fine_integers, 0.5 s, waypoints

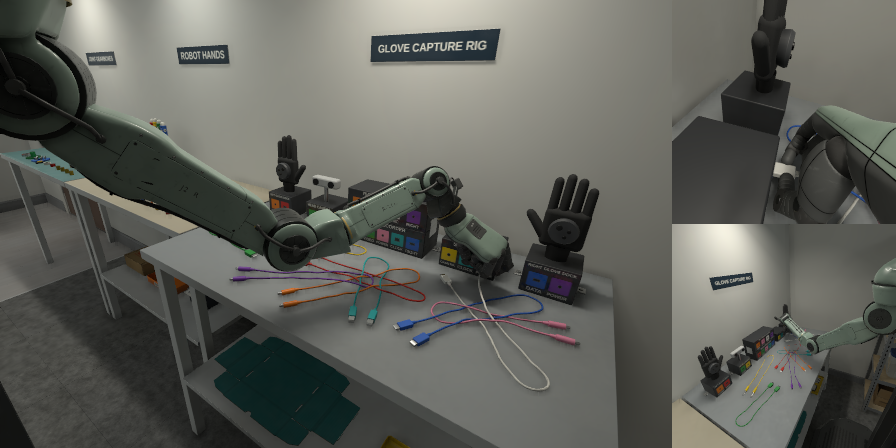R 725 -432 33, 35 -4 -94, -17 -99 -2, 3, tips 18 40 128, 24 70 132, 8 54 75, -14 52 68. Base. Camera -70 -559 467, 74 53 -40, 59 -81 1
72488,-43200,3283,30652,-2681,5619,306,1756,3988,12817,2401,6987,13202,794,5422,7534,-1415,5172,6761,0,0,0

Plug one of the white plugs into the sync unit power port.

72667,-43152,3275,30729,-2502,5573,687,1741,3609,12796,2337,7322,13184,795,5432,7510,-1417,5169,6770,42,0,8
